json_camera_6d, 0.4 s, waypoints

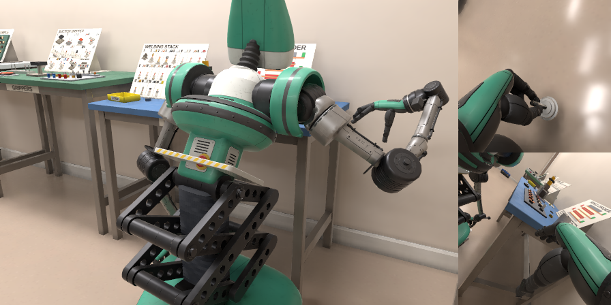R 470 -77 1244, -33 79 52, -72 -57 40, 96, tips 15 -12 123, 21 106 124, 4 106 125, -13 107 122, -28 104 102. L -284 495 1592, 14 93 34, 94 -23 25, 0, tips 14 -38 124, 16 -56 125, 6 -45 63, -10 -42 57, -22 -41 51. Base. Camera 1049, -1 -95 -30
{"right": {"position": [0.470, -0.077, 1.244], "rotation": [-0.606, 0.241, -0.758, -0.722, -0.567, 0.396], "gripper": 0.096, "thumb": [0.015, -0.012, 0.123], "index": [0.021, 0.106, 0.124], "middle": [0.004, 0.106, 0.125], "ring": [-0.013, 0.107, 0.122], "little": [-0.028, 0.104, 0.102]}, "left": {"position": [-0.284, 0.495, 1.592], "rotation": [-0.310, -0.281, 0.908, 0.940, -0.231, 0.250], "gripper": 0.000, "thumb": [0.014, -0.038, 0.124], "index": [0.016, -0.056, 0.125], "middle": [0.006, -0.045, 0.063], "ring": [-0.010, -0.042, 0.057], "little": [-0.022, -0.041, 0.051]}, "base": [0.000, 0.000, 0.000]}

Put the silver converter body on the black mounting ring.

{"right": {"position": [0.470, -0.077, 1.244], "rotation": [-0.606, 0.242, -0.758, -0.722, -0.567, 0.397], "gripper": 0.096, "thumb": [0.015, -0.012, 0.123], "index": [0.021, 0.106, 0.124], "middle": [0.004, 0.106, 0.125], "ring": [-0.013, 0.107, 0.122], "little": [-0.028, 0.104, 0.102]}, "left": {"position": [-0.284, 0.481, 1.588], "rotation": [-0.310, -0.281, 0.908, 0.940, -0.233, 0.249], "gripper": 0.000, "thumb": [0.019, -0.063, 0.113], "index": [0.021, -0.031, 0.113], "middle": [0.006, -0.045, 0.063], "ring": [-0.011, -0.043, 0.056], "little": [-0.021, -0.041, 0.052]}, "base": [0.000, 0.000, 0.000]}
